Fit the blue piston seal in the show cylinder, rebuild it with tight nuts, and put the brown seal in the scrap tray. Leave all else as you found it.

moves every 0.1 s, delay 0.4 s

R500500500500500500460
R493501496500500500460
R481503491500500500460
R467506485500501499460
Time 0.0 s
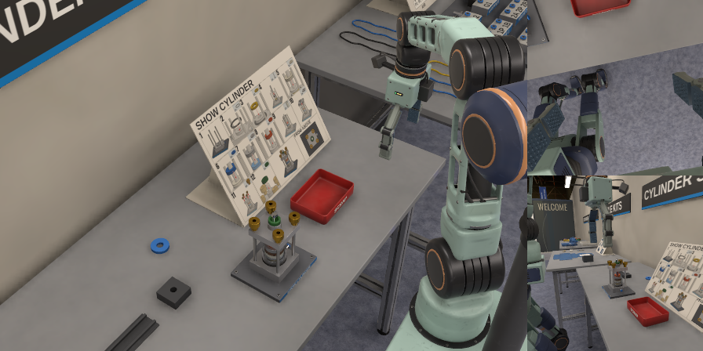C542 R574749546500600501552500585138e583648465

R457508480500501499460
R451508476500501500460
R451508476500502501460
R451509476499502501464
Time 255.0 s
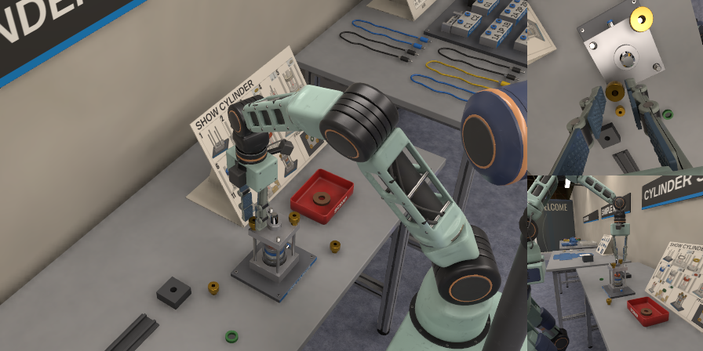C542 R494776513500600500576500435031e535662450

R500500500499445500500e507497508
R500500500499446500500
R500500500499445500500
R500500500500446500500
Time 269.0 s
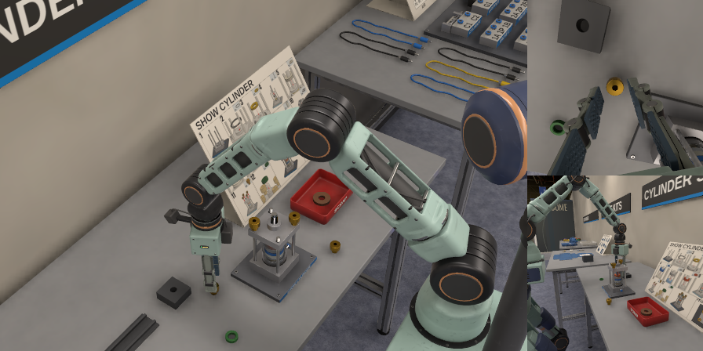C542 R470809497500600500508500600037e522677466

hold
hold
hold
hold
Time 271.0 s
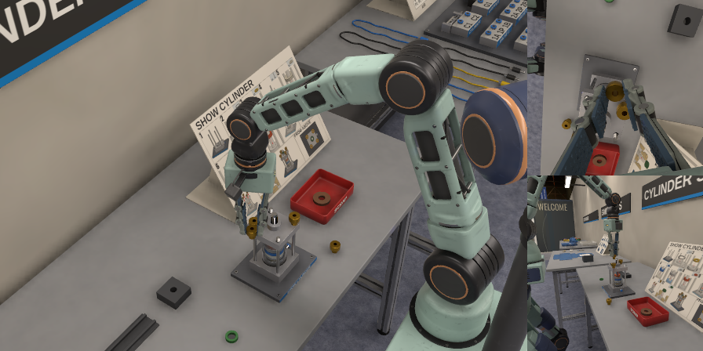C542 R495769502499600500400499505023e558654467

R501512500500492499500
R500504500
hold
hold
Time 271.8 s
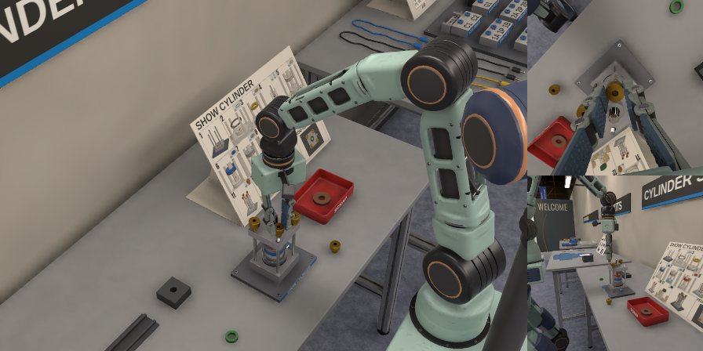C542 R507772504500600500412500453023e566651466

R500505500500523500500
R500502500500543500500
R500501501501553500500
R500501501501556500500
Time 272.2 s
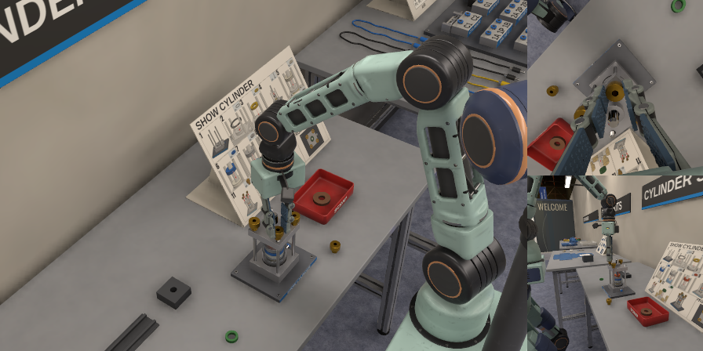C542 R507775504500600500411500453023e565652467

R500501501501556500500
R500501500500555499500
R500501500500555499500
R501501500501554499500
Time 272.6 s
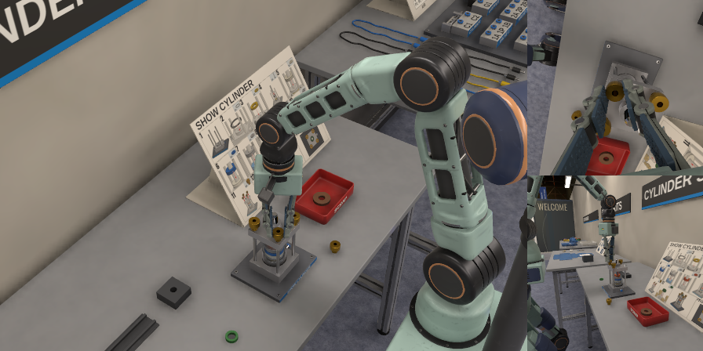C542 R507775504499600500403500526023e563652466

R501501500501555499500
R501501500500556500500
R501501500500555500500
R501501500501556499500
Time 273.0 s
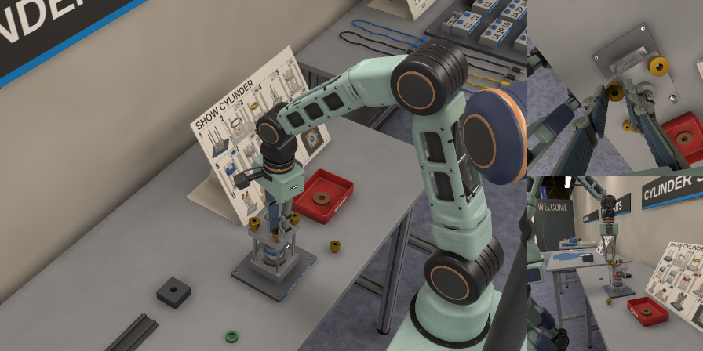C542 R507775504500600500453500588023e562651463

R501501500501556499500
R501501500501555500500
R501501500501554500500
R500501500501556499500
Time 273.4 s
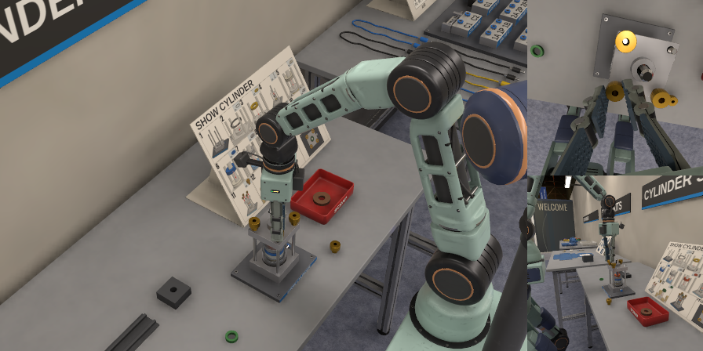C542 R507775504500600500535500594023e560651461

R500501500501555499500
R500501500501555500500
R500501500501555500500
R500501500501556500500
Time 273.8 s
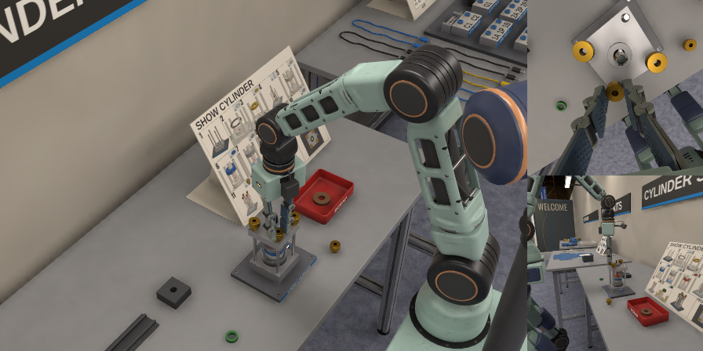C542 R507775504499600500588500547023e559652460

R500501500501555500500
R500501500501555500500
R500501500501554500500
R500501500501555500500
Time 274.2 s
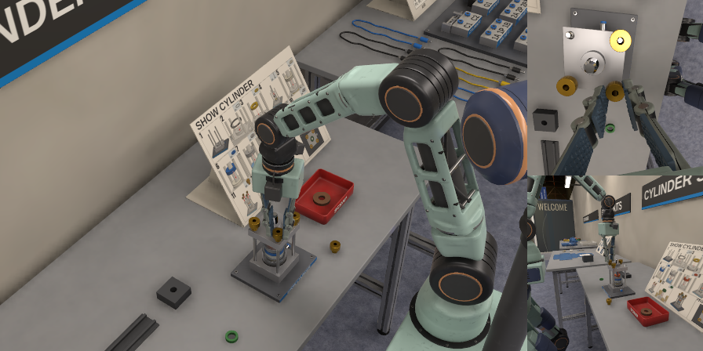C542 R507776504500600500594500466023e557652458

R500501501501555500500
R500501501501551500500
R500501501501532500500
hold
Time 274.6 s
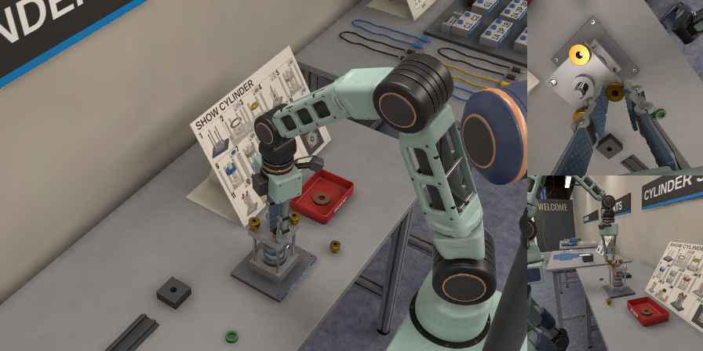C542 R507776504500600500539500408023e555652455

hold
R500501501501500500500
hold
R500501501501500500510
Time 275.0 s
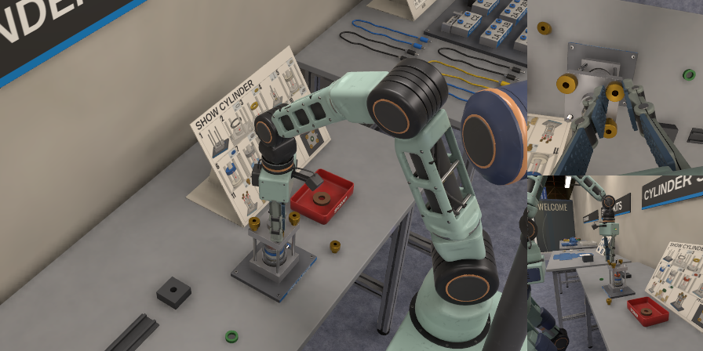C542 R507776504500600499480499402023e552653453

R500501501501499500508
R499500500501495500500
R499500499500476500500
R500500499500456500500
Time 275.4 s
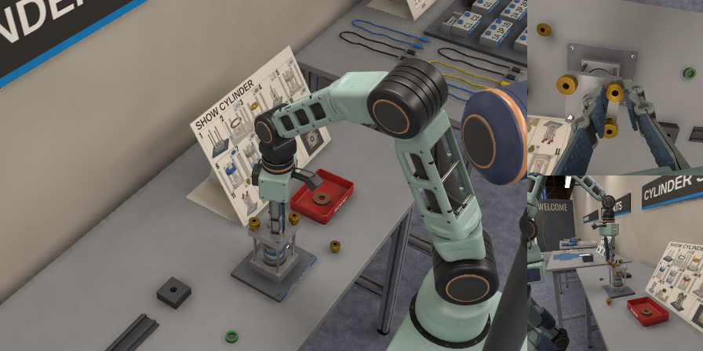C542 R507776504500600499479499402024e552653453

R500500500499447500500
R500500500499446500500
R500500500499444500500
R501500500500444500500
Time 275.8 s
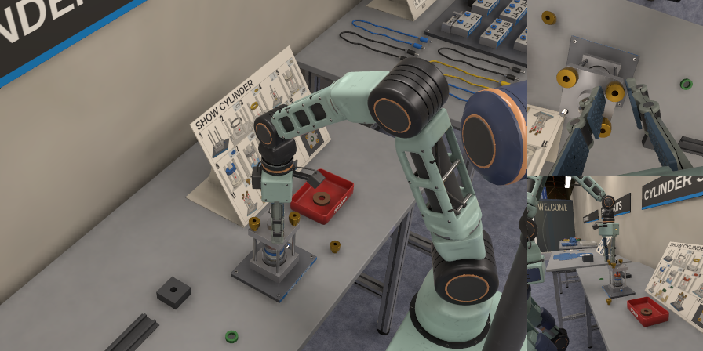C542 R507776504500600500514500401031e554653454

R500499500500444500500
R500499500499445500500
R500500500499445500500
R500500500499445500500
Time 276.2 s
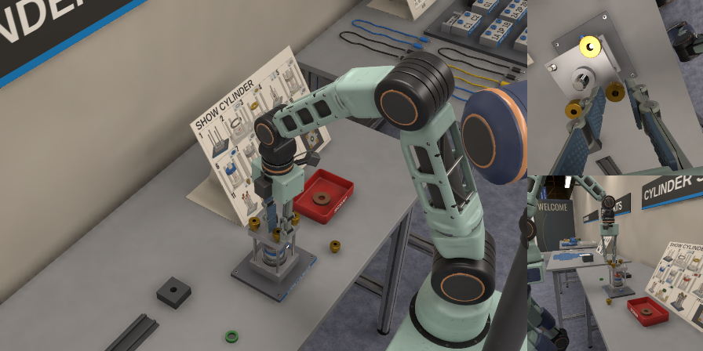C542 R507776504500600500582500443031e556652457

R500500500500444500500e501500502
R500500500500445500500
R500500500500446500500
R500500501499445500500
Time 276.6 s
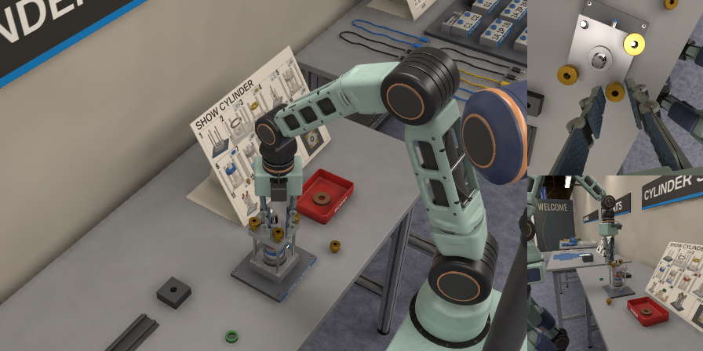C542 R507776504500600500597500522031e558652459

R500500500499445500500
R500500500500445500500
R500500500500446500500
R500500500500445500500
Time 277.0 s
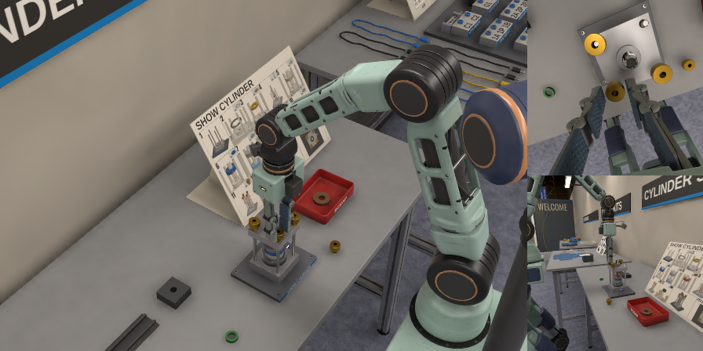C542 R507776504499600500549500587031e560651461

R500500500499444500500
R500499500499445500500
R500499500500446500500
R500500500500445500500
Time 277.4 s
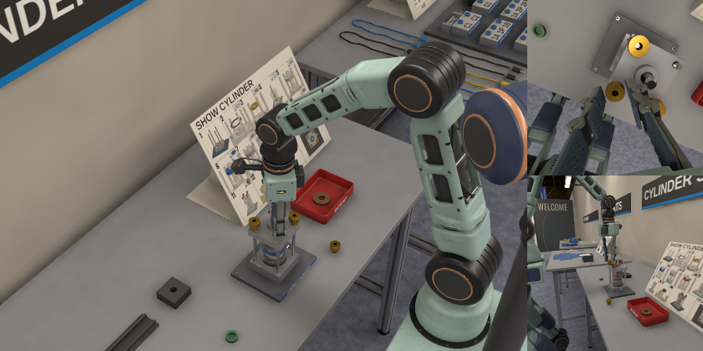C542 R507776504500600500469500595031e561651463

R500500500500446500500
R500500500499446500500
R501500500499444500500
R500500500499449501500
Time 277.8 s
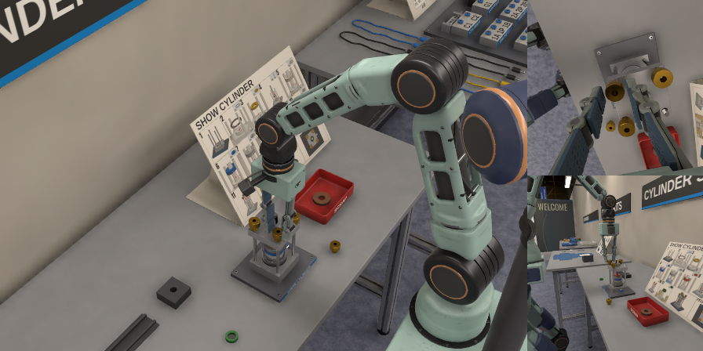C542 R507775504500600500408500540031e563652465

R500500500500469501500
R500500500500489500485
hold
R500500500500504500500
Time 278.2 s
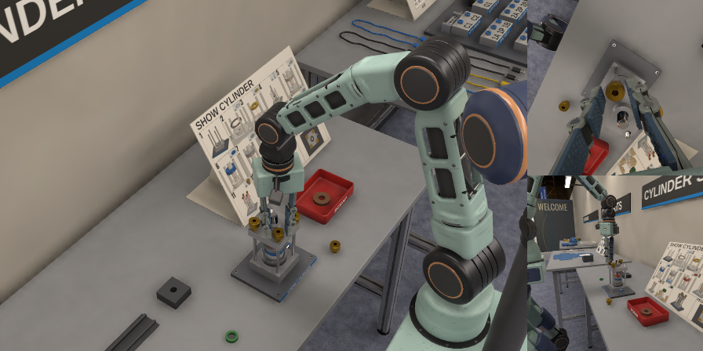C542 R507775504500600499408500462031e564652468

R500500500500524500500
R500500500501544500500
R500500500501553500500
R500500500500556500490
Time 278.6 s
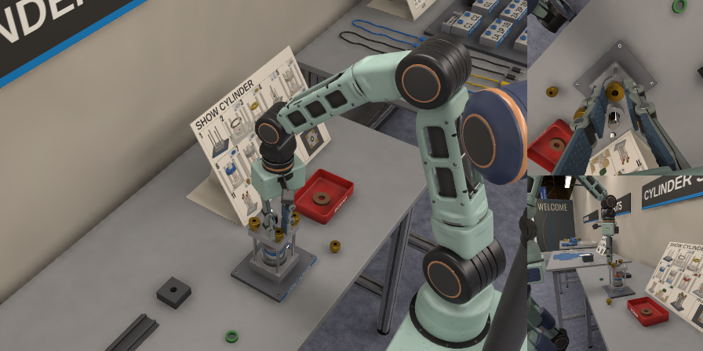C542 R507775504500600500412500453024e564652468

R500500500500555500500
R500500500501555499500
R500500500500555499500
R500500500500555500500
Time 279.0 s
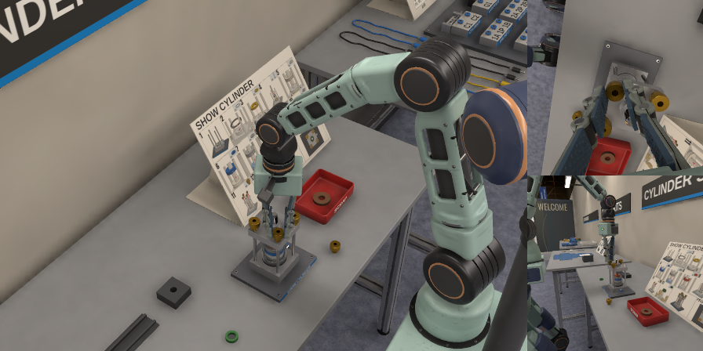C542 R507775504500600500401500516024e564651466

R500500500500555500500
R500500500501556500500
R500501500501554500500
R500501500500554500500
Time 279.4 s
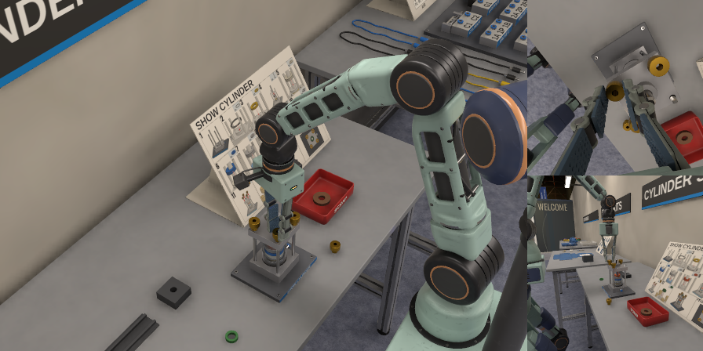C542 R507775504500600500445500584024e562651464

R500501500501555500500
R500501500501555499500
R500501500501555500500
R500501500501555500500
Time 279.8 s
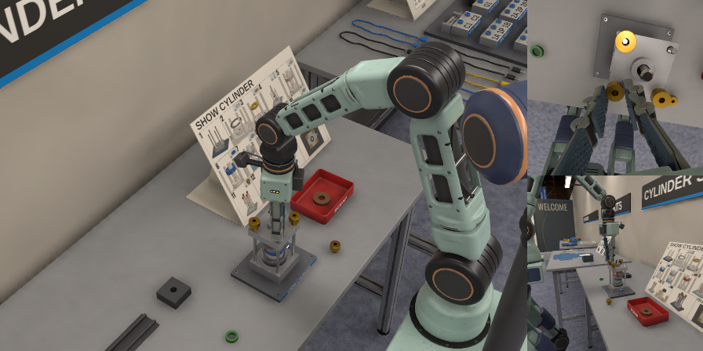C542 R507775504499600500535500594024e560651462

R500500500501556500500
R500500500500555500500
R500500500501556500500
R500500500501555499500
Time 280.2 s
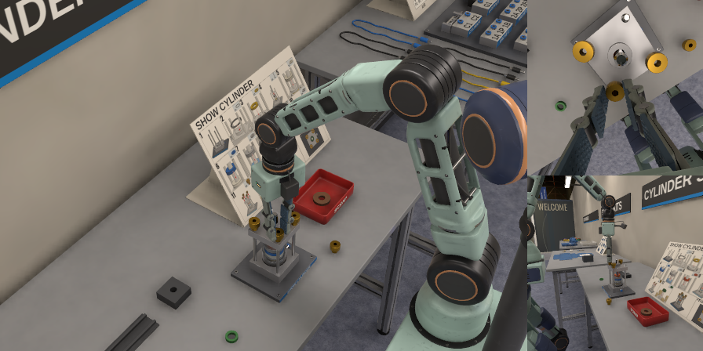C542 R507776504500600500588500547024e559652460

R500500500500556500500
R500500500500555500500
R500500500501555500500
R500500500501555500500
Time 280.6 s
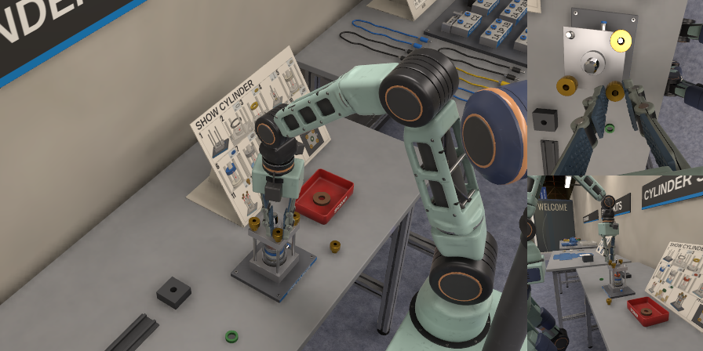C542 R507776504500600500590500457024e557652457

R500500500501554500500
R500500500501551500500
R500500500501531500500
R500500500501512500500
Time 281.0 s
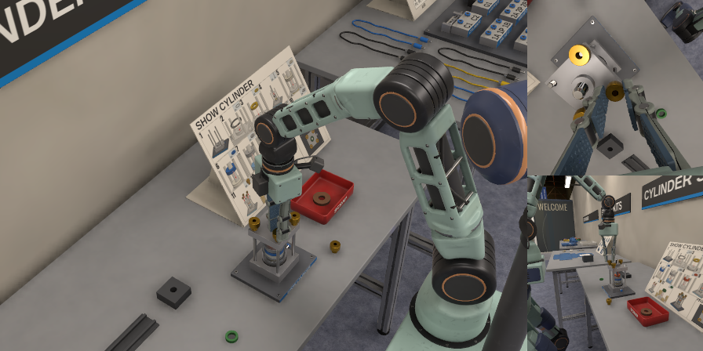C542 R507776504500600500528500404024e554652455

hold
hold
R500500500501499500510
R500500500501495500507
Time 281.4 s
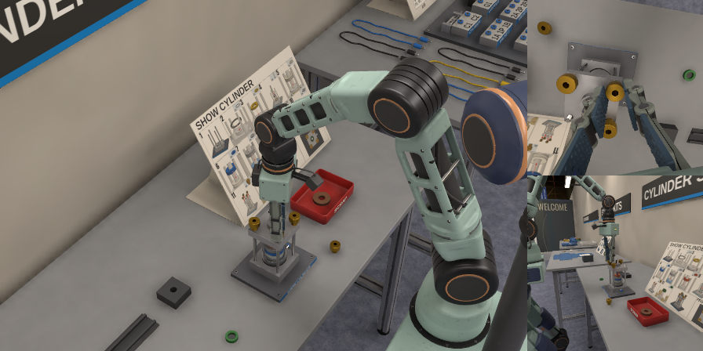C542 R507776504500600499479499402024e553653453

R500500500500477500500
R500500500500457500500
R500500500500446500500
R500500500499444499500
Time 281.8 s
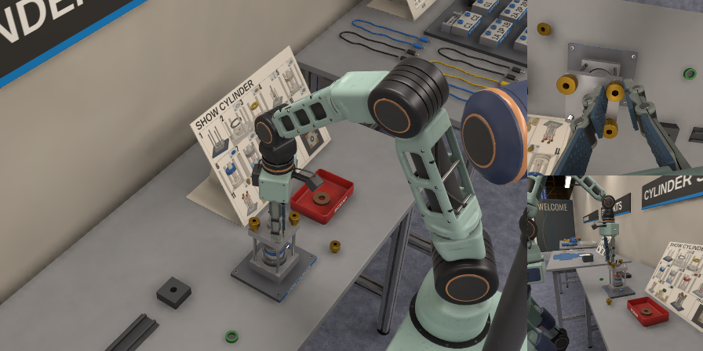C542 R507776504500600500482500402031e553653453

R500500500499446499500
R500500500499446500500
R500500500499445500500
R500500500499445500500
